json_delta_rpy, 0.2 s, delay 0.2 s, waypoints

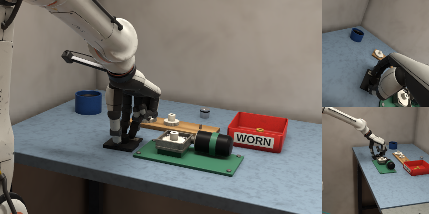R 637 -31 31, 4 5 -100, 99 -13 3, 37, tips 22 37 177, 34 96 178, 9 96 178, -14 58 94, -30 55 84. Camera -467 -368 440, 94 21 -28, 23 -97 5

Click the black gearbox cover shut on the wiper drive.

{"arm": {"position": {"x": -0.1, "y": 0.1, "z": 0.2}, "rotation": {"roll": 0.1, "pitch": 0.2, "yaw": -0.4}, "grip": 0.18, "thumb": {"thumb_x": 0.0, "thumb_y": 7.0, "thumb_z": 0.0}, "index": {"index_x": 0.0, "index_y": -5.0, "index_z": 0.0}, "middle": {"middle_x": 0.0, "middle_y": -4.0, "middle_z": 0.0}, "ring": {"ring_x": -0.1, "ring_y": 0.1, "ring_z": -0.8}, "little": {"little_x": 0.4, "little_y": -0.1, "little_z": 0.1}}}
